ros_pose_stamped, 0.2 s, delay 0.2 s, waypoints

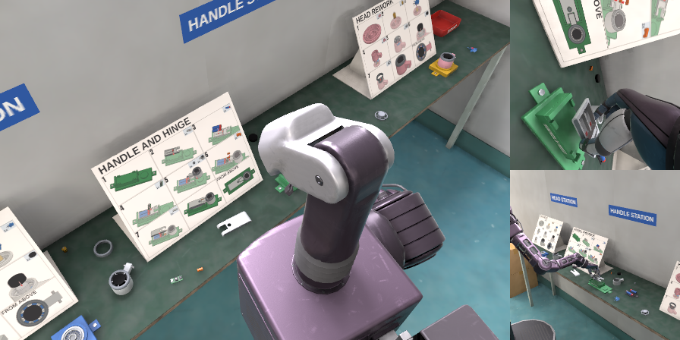R 549 -309 65, 15 -55 -82, 97 26 1, 22, tips 12 15 105, 13 62 105, 5 37 56, -8 35 50, -18 35 45. Base. Camera -110 165 1025, 56 -29 -78, -46 -89 0
pose: {position: {x: 0.5493, y: -0.3093, z: 0.0654}, orientation: {x: 0.582, y: 0.755, z: -0.182, w: 0.240}}
gripper: {position: 0.0216}
thumb: {thumb_x: 0.0119, thumb_y: 0.0152, thumb_z: 0.1050}
index: {index_x: 0.0131, index_y: 0.0615, index_z: 0.1055}
middle: {middle_x: 0.0052, middle_y: 0.0372, middle_z: 0.0564}
ring: {ring_x: -0.0080, ring_y: 0.0354, ring_z: 0.0499}
little: {little_x: -0.0183, little_y: 0.0346, little_z: 0.0452}
base: {forward: 0.0000, left: 0.0000, turn_left: 0.000}

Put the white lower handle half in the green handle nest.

pose: {position: {x: 0.5468, y: -0.3099, z: 0.0618}, orientation: {x: 0.584, y: 0.750, z: -0.193, w: 0.243}}
gripper: {position: 0.0062}
thumb: {thumb_x: 0.0126, thumb_y: 0.0221, thumb_z: 0.1043}
index: {index_x: 0.0135, index_y: 0.0555, index_z: 0.1045}
middle: {middle_x: 0.0053, middle_y: 0.0372, middle_z: 0.0565}
ring: {ring_x: -0.0082, ring_y: 0.0346, ring_z: 0.0496}
little: {little_x: -0.0181, little_y: 0.0346, little_z: 0.0452}
base: {forward: -0.0001, left: 0.0006, turn_left: 0.000}
